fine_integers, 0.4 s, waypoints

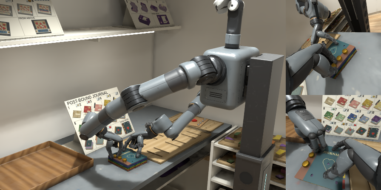R 448 182 46, 8 52 -85, 97 -23 -4, 55, tips 19 -3 123, 28 93 125, 6 44 74, -13 41 65. L 488 262 50, -3 -5 -100, 46 89 -6, 12, tips 15 -30 123, 24 -56 124, 6 -62 124, -13 -42 56. Base. Camera -516 1480 806, 55 -79 -27, -82 -58 3
44842,18206,4633,-21385,-16717,-5622,5453,1900,-255,12336,2778,9309,12538,560,4387,7368,-1317,4063,6545,48787,26154,4955,-7349,-30312,852,1235,1473,-2993,12306,2428,-5570,12412,560,-6186,12374,-1346,-4173,5638,0,0,0

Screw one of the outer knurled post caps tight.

45028,18070,3800,-21526,-16724,-5514,5237,1647,-58,12354,2749,9291,12526,560,4388,7380,-1318,4063,6555,48891,26408,4179,-7320,-30340,752,3423,1605,-2163,12303,2638,-7448,12438,560,-7339,12402,-1346,-4123,6138,2,0,0
